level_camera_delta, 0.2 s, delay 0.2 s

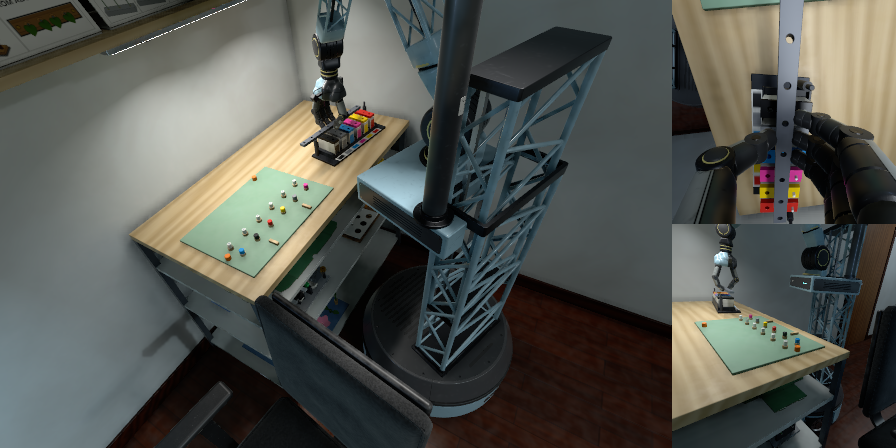R -75 653 1205, -5 100 3, -77 -6 64, 16, tips 0 -20 175, 30 19 177, 0 19 177, -30 19 177. Base. Camera 1606, -7 70 71, 100 9 0

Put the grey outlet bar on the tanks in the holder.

R527496579501501500485t500522490i500488496m500487495r500488496
